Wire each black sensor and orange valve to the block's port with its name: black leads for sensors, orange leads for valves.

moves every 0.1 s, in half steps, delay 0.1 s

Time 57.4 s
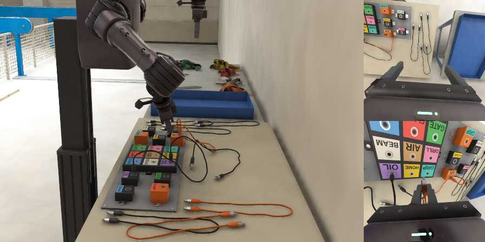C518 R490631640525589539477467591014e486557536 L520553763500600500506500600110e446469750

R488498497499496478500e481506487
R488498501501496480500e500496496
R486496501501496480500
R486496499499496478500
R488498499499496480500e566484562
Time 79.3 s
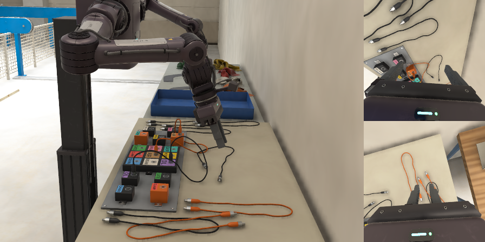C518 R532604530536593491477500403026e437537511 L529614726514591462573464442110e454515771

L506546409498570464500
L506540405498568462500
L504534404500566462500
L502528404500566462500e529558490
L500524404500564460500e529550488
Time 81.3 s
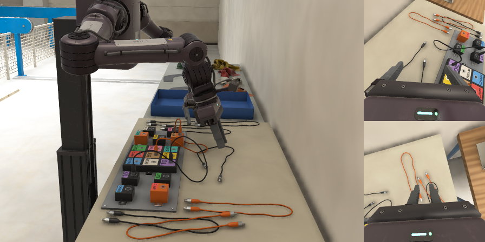C518 R532604530536593491477500403026e437537511 L524626644518570431404496471110e477556756

L493496486500508492500
L496498492500506496500
hold
L498498502
hold
hold
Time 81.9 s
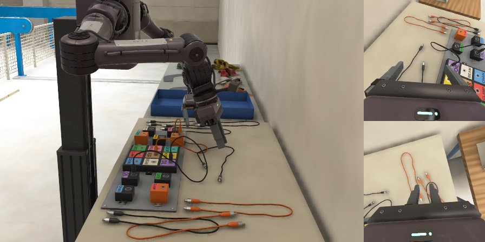C518 R532604530536593491477500403026e437537511 L524626642517570430403500476110e478557756

hold
hold
L496498502
hold
L496498502
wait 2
L496530506492498497460
L497562512484498495460
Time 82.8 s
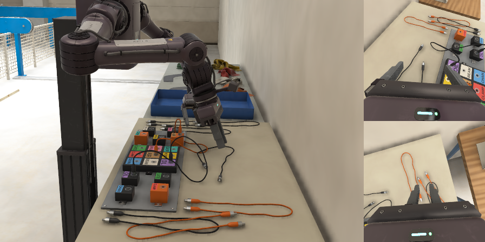C518 R532604530536593492477500403026e437537511 L524626642518569430403500475110e477557756

L495588512486500495460
L497600508492500497500
L496592504496500498460
L498570502498500498460
L498538502500500500462
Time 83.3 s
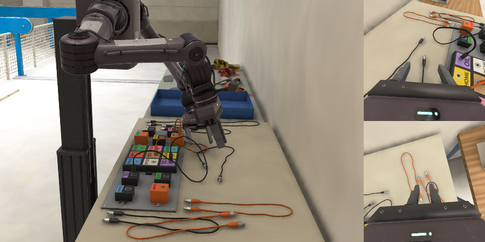C518 R532604530536593491477500403026e437537511 L523651644520561424403501475061e474567750

hold
hold
hold
hold
hold
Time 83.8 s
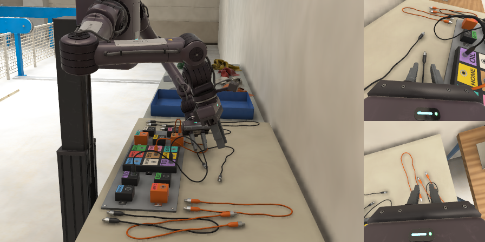C518 R531604530536593492477500403026e437537511 L523653644520562424403500475032e474568750

L505504480
L509510457
L511516449
L509520455
L508526465
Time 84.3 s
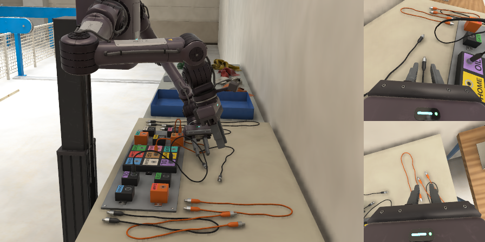C518 R532604530536593492477500403026e437537511 L525657633519562424403500475032e478573742

L504530476
L501528488
L500522496
L500512500
hold
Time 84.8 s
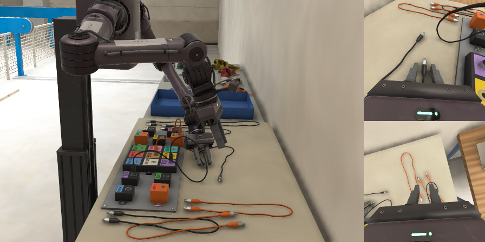C518 R532604530536593492477500403026e437537511 L526663630520562424403500475032e479577736

hold
L498498504500500500468
hold
L498498502
hold
hold
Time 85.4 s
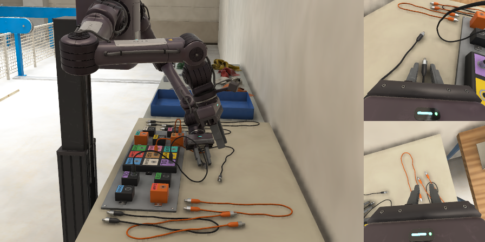C518 R532604530536593492477500403026e437537511 L526663630520562424403500475015e479577736

hold
hold
hold
L496470502
L494438504
L483412509500500502500
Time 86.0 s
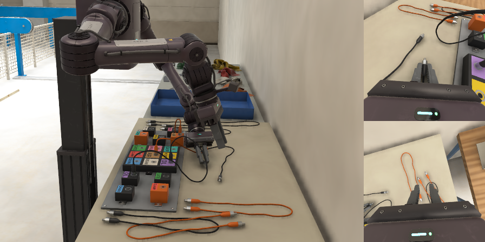C518 R532604530536593492477500403026e437537511 L526657630520562424403500475014e479575740

L465402516501498510500
L445404525506490530500
L430416530509484552500
L428436531514478561500
L432456530520474565500
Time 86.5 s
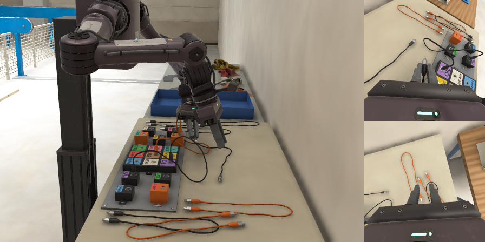C518 R531604530536593492477500403026e437537511 L511633637506571430412471463014e477563752

L434468530524472565500
L434478530528472562500
L436484528532470560500
L438488528534468558500
L436494528538466556500
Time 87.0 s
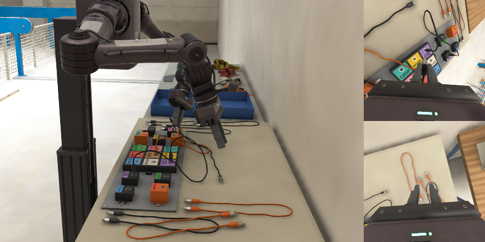C518 R532604530536593492477500403026e437537511 L494627644479583449453445431014e483562749

L434498528541466554500e542502467
L434504528545466549500e554486467
L436508528547466545500e558478466
L434516528551466541500e554480463
L432526530553468539500e550484459
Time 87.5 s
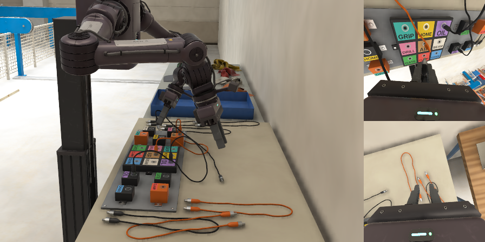C518 R532604530536593492477500403026e437537511 L476629652453584474501471404014e496559741

L432546530546472531500e540490459
L438562530537478522500e530496464
L457562521521488511500e520500473
L479554511e507508484
L492538506
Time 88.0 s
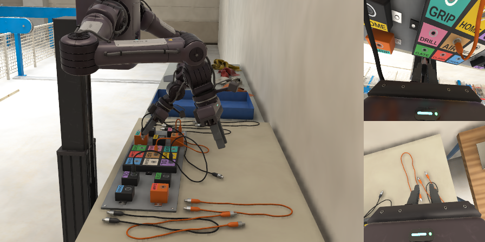C518 R532604530536593492477500403026e437537511 L463645658441580489519500402014e503559733

L498522504500500500500
L500514500
L498510500
hold
L498502502
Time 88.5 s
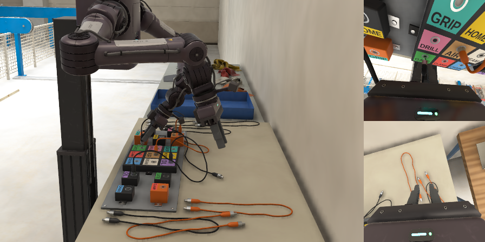C518 R532604530536593492477500403026e437537511 L463648657441580489519501402014e502560732

L498500502
hold
L498500502
L498504502
L496510500
L496512500
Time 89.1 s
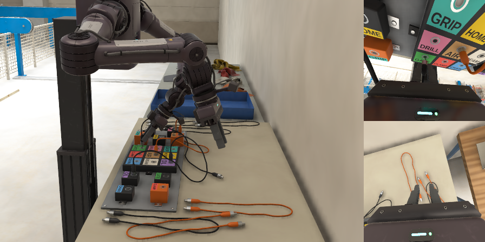C518 R532604530536593492477500403026e437537511 L463649657441580489519500402014e502561731

L498510502500500502500
L498508502500500504500
L500508502498500506500
hold
hold
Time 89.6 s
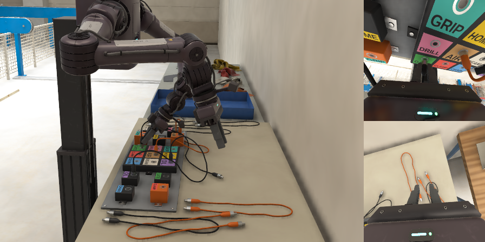C518 R532604530536593492477500403026e437537511 L463651657438578489519501402014e502562730

L498504502
hold
hold
L498508502
L498514502
L496516502
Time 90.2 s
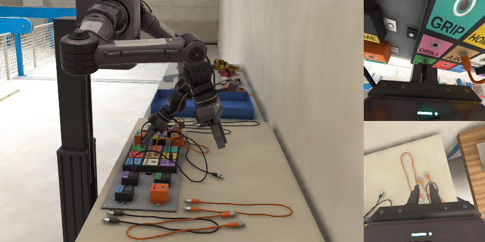C518 R532604530536593492477500403026e437537511 L463652657438577489519501402014e502562730

L496518502
L496520502
L496520502
L496520502
L496518502502498494500
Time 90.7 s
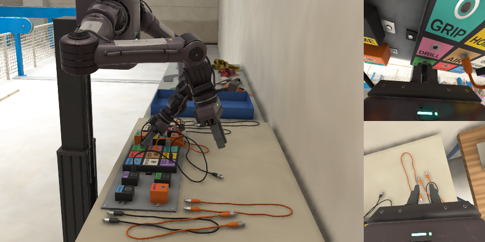C518 R531604530536593492477500403026e437537511 L463653657437577488519500402014e502563729

L498508502501498490500
L498498502503498488500
L498496502
L498496502500500496500
hold
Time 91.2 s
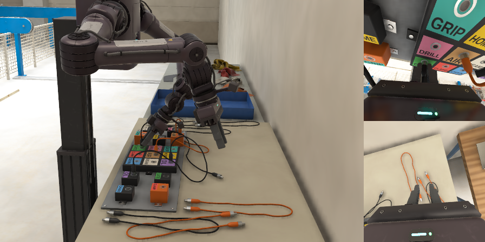C518 R532604530536593492477500403026e437537511 L463653657441580489520501402014e501563730

hold
L500496502500500500515
hold
hold
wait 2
L498500504
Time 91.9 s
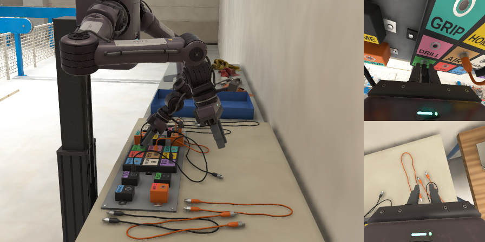C518 R532604530536593492477500403026e437537511 L463652657442580489519500402029e501562730

hold
hold
hold
L512476505
L530448506
L546426499e524456506
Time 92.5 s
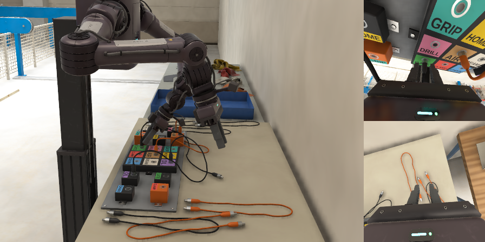C518 R531604530536593492477500403026e437537511 L466647658442581489520500402029e502559732

L556420491500500500504e540440494
L572432471494504494500e541444481
L583448453485508485500e533460476
L581468447474512470500e517470491
L573484449465518456500
